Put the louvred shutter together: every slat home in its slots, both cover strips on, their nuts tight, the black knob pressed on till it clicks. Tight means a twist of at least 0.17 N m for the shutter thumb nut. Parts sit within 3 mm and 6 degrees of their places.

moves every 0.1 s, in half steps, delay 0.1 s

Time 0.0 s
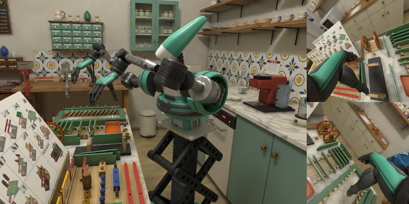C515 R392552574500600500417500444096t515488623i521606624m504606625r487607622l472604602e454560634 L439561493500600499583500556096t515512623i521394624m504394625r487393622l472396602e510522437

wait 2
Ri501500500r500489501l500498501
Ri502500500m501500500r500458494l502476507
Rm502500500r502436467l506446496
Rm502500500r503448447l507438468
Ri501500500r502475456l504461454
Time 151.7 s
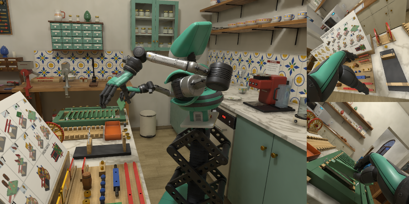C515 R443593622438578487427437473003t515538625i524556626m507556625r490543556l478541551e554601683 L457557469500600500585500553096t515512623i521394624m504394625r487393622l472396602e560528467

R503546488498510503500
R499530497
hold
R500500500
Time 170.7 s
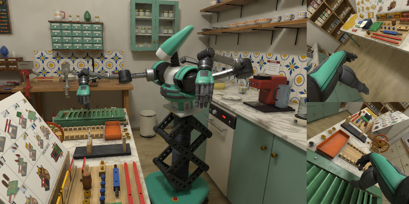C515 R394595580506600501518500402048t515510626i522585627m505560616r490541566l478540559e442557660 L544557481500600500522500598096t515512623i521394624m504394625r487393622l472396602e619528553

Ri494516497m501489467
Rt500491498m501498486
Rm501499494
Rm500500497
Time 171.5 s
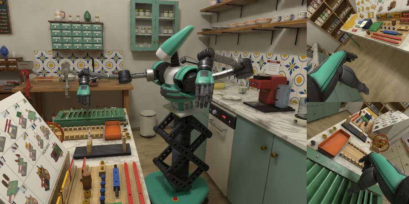C515 R393595584506600501517500402061t515494624i515597626m506543575r490540566l479540559e441558663 L544557481500600500522500598096t515512623i521394624m504394625r487393622l472396602e619528553

R481516603t500511500e491518595
R481518612499498502500t500512500i500494499e497518597
R478516613499498502500t500514500i500490500
R479516611501498503500t500512500i500489500
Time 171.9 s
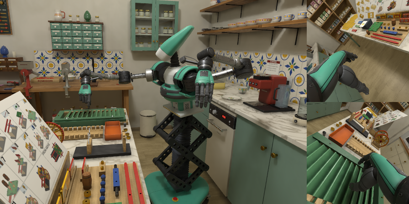C515 R389598604504600500518500402042t515508624i515587626m506543574r490540566l479540559e439562681 L544557481500600500522500598096t515512623i521394624m504394625r487393622l472396602e619528553

R479516611501500503500t500510500i500489500
R479520611499500502500t500504500i500496500
R479524611499500502500t500497500
R480532605499498502500t500501500i500498500e517506557
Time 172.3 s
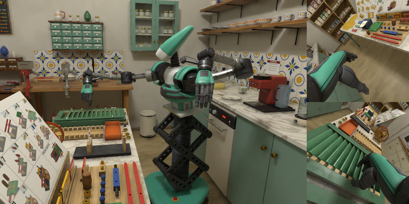C515 R385602626502600500518499402026t515518624i515576626m506543574r490540566l479540559e442565696 L544557481500600500522500598096t515512623i521394624m504394625r487393622l472396602e619528553

R483536593t501507499i501490499m500500499
R487534572t500501500i500499500m500501500
R491524549502500501500t500501500i499500500
R494512525i500503500m500500501
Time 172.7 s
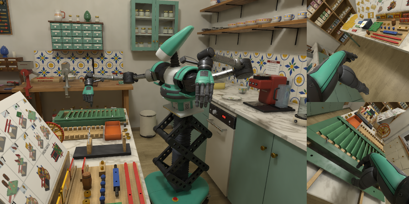C515 R381609644501600499519499402023t515520624i515572625m506544574r490540566l479540559e445567706 L544557481500600500522500598096t515512623i521394624m504394625r487393622l472396602e619528553

R498504508
R501502498500500500500
R501500498
R500500500t500501500
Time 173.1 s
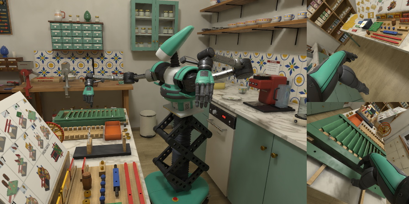C515 R381610646500600500519500402024t515520624i516574625m506543575r490540566l479540559e446567707 L544557481500600500522500598096t515512623i521394624m504394625r487393622l472396602e619528553

R500508500t500504500i500497500
R501524498t500501500i499500500
R501532498t500504500i500497500
R500530500t500499500i499500500
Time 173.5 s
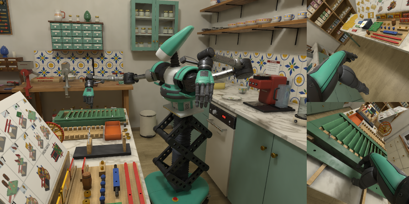C515 R381613645500600500519500402021t515522624i515573625m506543574r490540566l479540559e446568707 L544557481500600500522500598096t515512623i521394624m504394625r487393622l472396602e619528553

R501524503t500499500i500499500
R501522503t500501500
R499514502t500505500i500495500
R499508502t500505500
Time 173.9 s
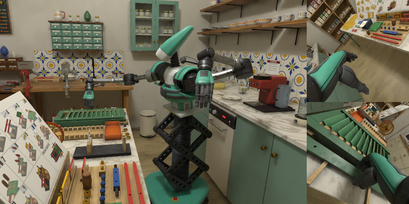C515 R381617646500600500519500402021t515522624i515572625m506543574r490540566l479540559e446570707 L544557481500600500522500598096t515512623i521394624m504394625r487393622l472396602e619528553

Rt500505500i499500500
Rt500507498i501493498m500500499
Rt501517495i502482495m500500497r500500497l500500498
Rt502526491i504472490
Rt502526491i504472490m500500497r500500497l501500497
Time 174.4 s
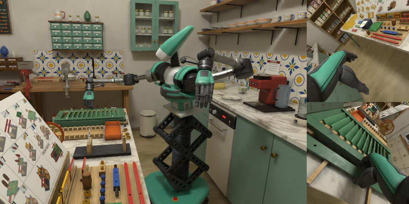C515 R381618646500600500519500402016t515526624i515570625m506543573r490540565l479540559e446571707 L544557481500600500522500598096t515512623i521394624m504394625r487393622l472396602e619528553

R500498500t503526491m500500497r500500497
R500484500m500500497l501501498
R500466500m500500497r500500497l500500498
R500442500t502526491m500500497r500500497l500500498
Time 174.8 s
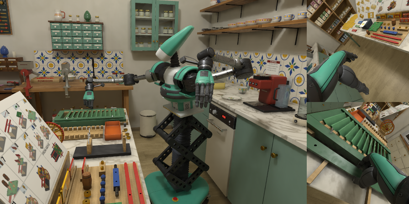C515 R381618646500600500519500402015t515527624i514569625m506543569r490540562l479540556e446570707 L544557481500600500522500598096t515512623i521394624m504394625r487393622l472396602e619528553

R501426498
R505426484m500500497r500501497l500501498e493472496
R508434463e489472487
R512458442
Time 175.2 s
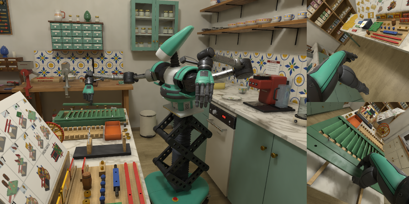C515 R381605645500600500519500402015t515527624i514569625m506543566r490540559l479540554e445566707 L544557481500600500522500598096t515512623i521394624m504394625r487393622l472396602e619528553

R513480433m500501498r500501499l500501498
R511500439
R508506453
R505514473i505472491m500501499r500501499
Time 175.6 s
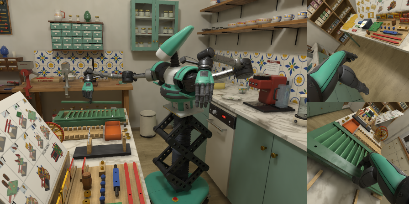C515 R383600633500600500519500402015t515527624i514569625m506544563r490541557l478542551e443564702 L544557481500600500522500598096t515512623i521394624m504394625r487393622l472396602e619528553

R503520488
R502518497
hold
hold
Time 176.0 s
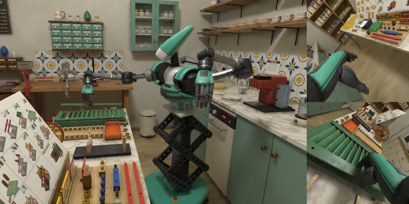C515 R384603629500600500519500402016t515527624i516569625m506545563r490542556l478542551e443566700 L544557481500600500522500598096t515512623i521394624m504394625r487393622l472396602e619528553

hold
hold
R499502502
hold
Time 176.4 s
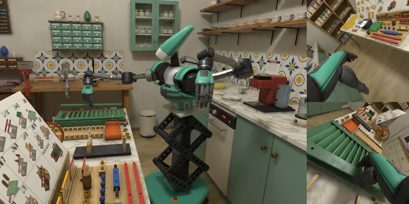C515 R384603629500600500519500402016t515527624i517569625m506545563r490542556l478542551e443566700 L544557481500600500522500598096t515512623i521394624m504394625r487393622l472396602e619528553

R499504502
R499502502
R499504502
hold
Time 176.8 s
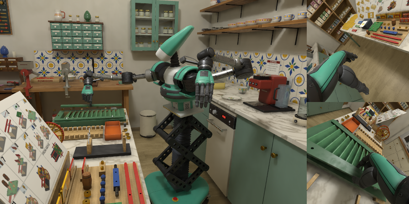C515 R384604630500600500519500402016t515527624i517569625m506545563r490542556l478542551e443566700 L544557481500600500522500598096t515512623i521394624m504394625r487393622l472396602e619528553

hold
Rt504527491r499501500
hold
hold
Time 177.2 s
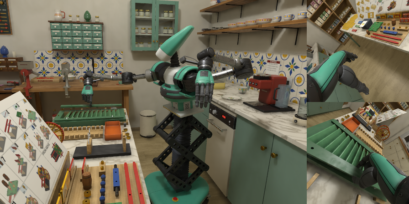C515 R384605630500600500519500402016t515527624i517569625m506545563r490542556l478542551e443566700 L544557481500600500522500598096t515512623i521394624m504394625r487393622l472396602e619528553

R500500500500502500500
R500500500500504500500
R500502500500506500500
R500500500500506500500
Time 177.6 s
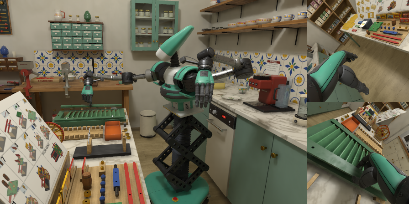C515 R384605630500600500518500402016t515527624i517569625m506545563r490543556l478542551e443567700 L544557481500600500522500598096t515512623i521394624m504394625r487393622l472396602e619528553

R500500500500506500500
R502500501
hold
hold
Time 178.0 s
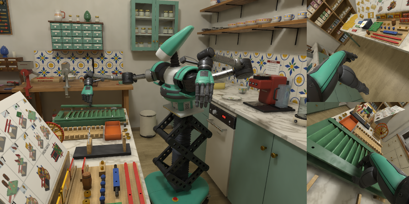C515 R384605630500600500514500401016t515527624i517569625m506545563r490543556l478542551e443567701 L544557481500600500522500598096t515512623i521394624m504394625r487393622l472396602e619528553

hold
R500500500
R500500500500498500500
R500500500500496500500
R500500500500494500500t505527490i503473490
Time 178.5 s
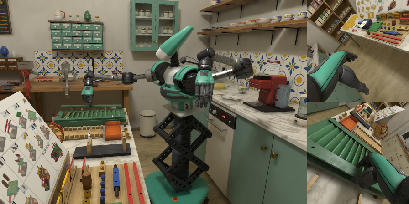C515 R384605630500600500514500401016t515527624i517569625m506545563r490543556l478542551e443567701 L544557481500600500522500598096t515512623i521394624m504394625r487393622l472396602e619528553

R500500500500494500500
hold
R500498500500498500500
hold
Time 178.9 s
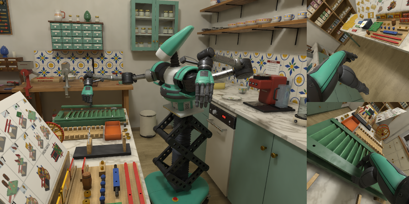C515 R384606630500600500518500402016t518527624i517569625m506545563r490543556l478542551e443567700 L544557481500600500522500598096t515512623i521394624m504394625r487393622l472396602e619528553

hold
R500500500
R498502499500498500500
R498504499
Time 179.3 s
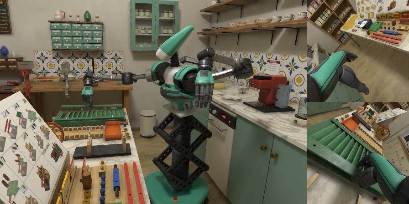C515 R384606630500600500518500402016t518527624i517569625m506545563r490543556l478542551e443567700 L544557481500600500522500598096t515512623i521394624m504394625r487393622l472396602e619528553

R498506499500498500500
R499510502t502526491
R499512502
R500512500
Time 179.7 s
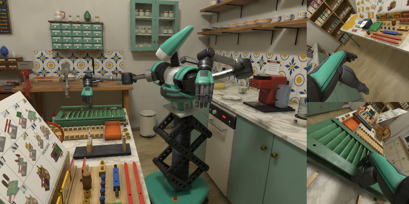C515 R383607630500600500519500402016t518527624i517569625m506545563r490543556l478542551e443567699 L544557481500600500522500598096t515512623i521394624m504394625r487393622l472396602e619528553

R500510500
R500510500
R500510500
R500510500
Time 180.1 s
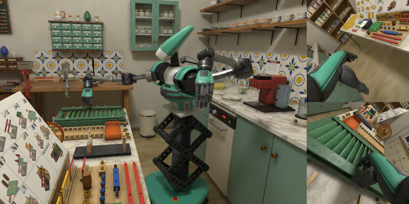C515 R383610630500600500519500402016t518527624i517569625m506545563r490543556l478542551e443568699 L544557481500600500522500598096t515512623i521394624m504394625r487393622l472396602e619528553

R500512500
R500510500
R503506499
R502502501
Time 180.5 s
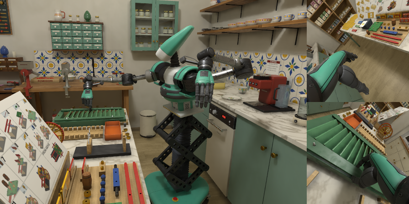C515 R383612630500600500519500402016t518527624i517569625m506545563r490543556l478542551e443569699 L544557481500600500522500598096t515512623i521394624m504394625r487393622l472396602e619528553

R500502500
hold
R500502500
Rt500514496i500486496
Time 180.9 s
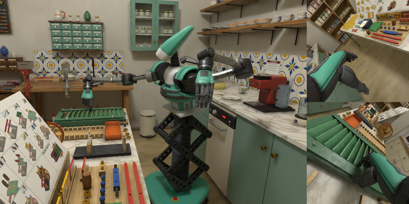C515 R383612630500600500519500402016t518527624i517569625m506545563r490543556l478542551e443569699 L544557481500600500522500598096t515512623i521394624m504394625r487393622l472396602e619528553

Rt499500500i500499500
R500500500t500499500i500501500
R500498500t500498500i501501500
R499488502t501498500i501501500
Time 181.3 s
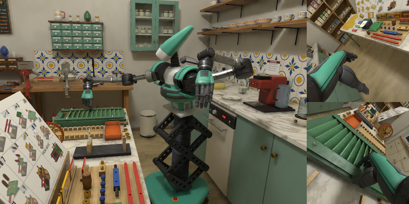C515 R383612629500600500519500402018t517525624i517572626m506545563r490543556l478542551e443569699 L544557481500600500522500598096t515512623i521394624m504394625r487393622l472396602e619528553

R499470502t500497500i500502500e498482503
R500452500t500497500i500503500
R502440501t499496500i499502500m500499503r500499502l500499502
R502438501t499497500i499500500m500498507r501497504l500499503
